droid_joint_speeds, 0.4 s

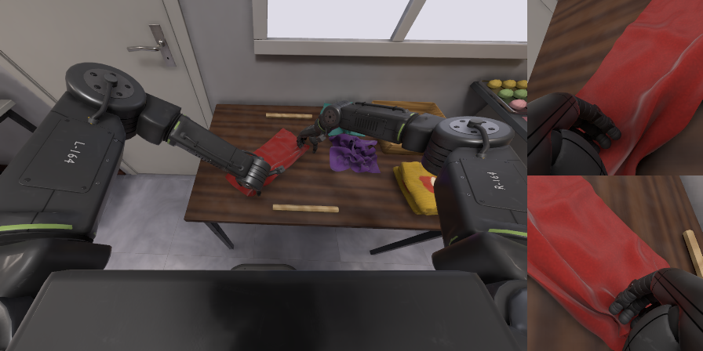R joints 81 35 -106 70 97 -44 -16, 600 -179 784, -15 -16 -98, 65 73 -22, 50, tips 12 8 105, 18 71 105, 4 70 106, -10 71 102, -23 73 92. L joints 95 13 -128 114 57 -71 144, 417 33 784, -15 -16 -98, -85 -49 21, 50, tips 13 -8 104, 17 -71 105, 3 -71 105, -10 -71 102, -23 -72 92. Torso joints 681. Base. Head 0 58. Camera 123 -1 1337, 53 0 -85, 0 -100 0

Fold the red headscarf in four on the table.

[0.07, 0.10, -0.01, 0.15, -0.05, -0.01, 0.09, 0.37, 0.000, 0.000, 0.000, 0.000, 0.000, 0.000, -0.001, 0.003, -0.002, 0.000, 0.000, 0.000, 0.000, 0.000, 0.000, 0.09, -0.08, 0.05, 0.06, 0.12, -0.11, -0.09, 0.38, 0.000, 0.000, 0.000, 0.000, 0.000, 0.000, 0.000, 0.000, 0.000, 0.000, 0.000, 0.000, 0.000, 0.000, 0.000, 0.000, 0.000, 0.000, 0.000, 0.00, 0.00]
